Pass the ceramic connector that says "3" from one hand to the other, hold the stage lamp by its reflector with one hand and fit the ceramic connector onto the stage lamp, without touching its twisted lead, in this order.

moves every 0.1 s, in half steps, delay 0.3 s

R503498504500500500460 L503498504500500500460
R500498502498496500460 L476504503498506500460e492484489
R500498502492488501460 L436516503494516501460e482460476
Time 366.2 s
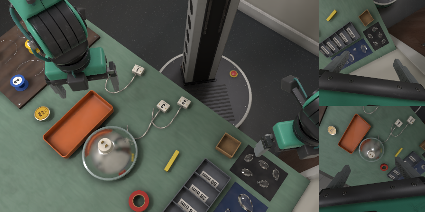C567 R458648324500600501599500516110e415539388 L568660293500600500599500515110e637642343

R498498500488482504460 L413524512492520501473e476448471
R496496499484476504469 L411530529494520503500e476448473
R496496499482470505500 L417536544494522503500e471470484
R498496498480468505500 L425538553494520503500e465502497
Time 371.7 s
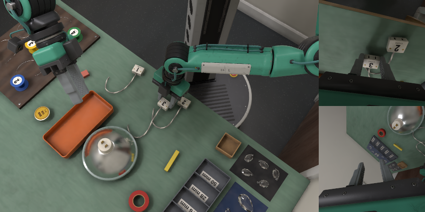C567 R456644317537570438501566575038e414537411 L502725352486597481579500438037e602659355

R505478491482474505500 L496410488506500513500e518470471
R505482493484476504500 L484402472508500515500e512468474
R505484495486478502500 L476404459508500517500e505470477
R505486495488480502500 L469410452508500517500e499470480
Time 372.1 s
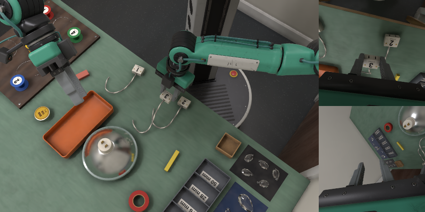C567 R457639314548563439484575564038e415535408 L503711352480597483578505438037e606655351

R507488495488482504500 L466416446508500517500e491470481
R507488495488482504500 L466416444506500515500e485468482
R507490495490482501500 L466418442506500515500e481468482
R510492497490484501500 L461418441506500515500e478468485
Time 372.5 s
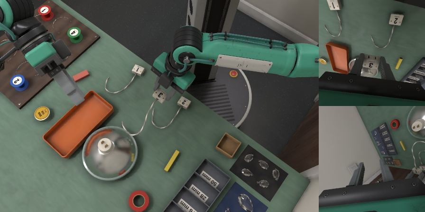C567 R458637312556558441473580554038e415535407 L497691342469594490577519439037e607648346

R510492497490484503500 L463422441506500515500e474466486
R510494497490484503500 L463420441506500515500
R512496496490484501500 L463422441506500515500
R514498496490484501500 L463420441506500515500
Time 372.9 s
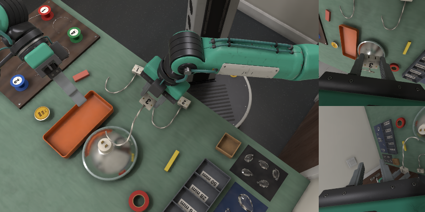C567 R459635311562555445465583543038e414537405 L489674328458591495574531440037e602641343

R514500496490484503500 L466420444506500513500
R514502496490484503500 L469424450506500513500
R516502496490486501500 L473432455506498513500e472450488
R514502498492488501500 L481444464504498512500e484446484
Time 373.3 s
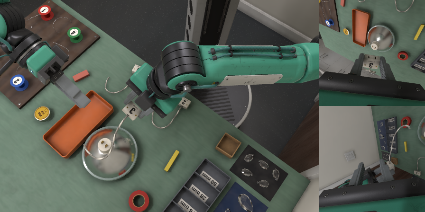C567 R461636309568553449459585533038e412540403 L480657315449586500570542442037e595633341

R512500498494492501500 L486456476501500508500e487460492
L494474489501500506500e488482498
R505498503500498500500 L500490500
hold
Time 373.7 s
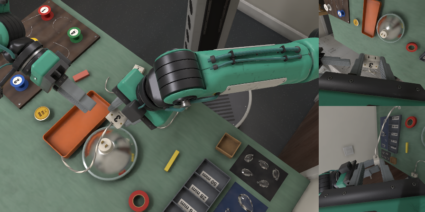C567 R464636308572550452455586524038e410544401 L475645306443582503567549444037e591623338

hold
hold
hold
hold
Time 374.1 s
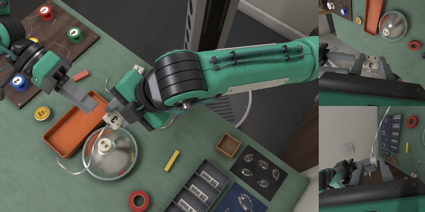C567 R464636308573550453455586523038e410544400 L475644306441581503566550444037e591623338

hold
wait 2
R516512496498500502500
R531524488497500505500
R534526483
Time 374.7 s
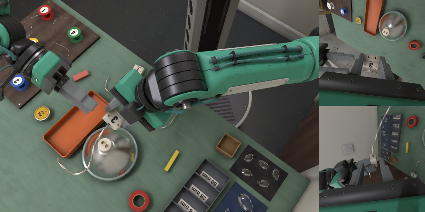C567 R464636308573550453455586524038e410544400 L475644306442581503566550444037e591623338

R530520484
R525514488
R519508493
R512502498
